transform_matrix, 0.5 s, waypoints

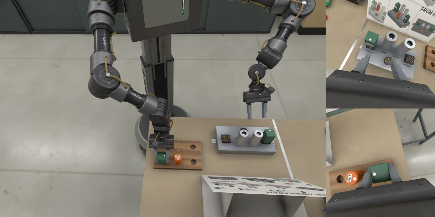R 603 -189 50, 47 -17 -87, -35 -94 0, 40. L 580 295 144, 63 -12 -77, -20 -98 0, 58. Camera 1013 -280 967, -60 16 -79, 30 95 -4
right matrix: 0.813 -0.348 0.466 0.603 -0.302 -0.937 -0.173 -0.189 0.497 0.000 -0.868 0.050; gripper: 0.040
left matrix: 0.753 -0.198 0.628 0.580 -0.155 -0.980 -0.123 0.295 0.640 -0.005 -0.769 0.144; gripper: 0.058

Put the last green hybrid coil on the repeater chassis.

right matrix: 0.849 -0.206 0.487 0.603 -0.179 -0.979 -0.102 -0.173 0.498 -0.001 -0.867 0.098; gripper: 0.030
left matrix: 0.753 -0.198 0.628 0.537 -0.155 -0.980 -0.123 0.240 0.640 -0.005 -0.769 0.134
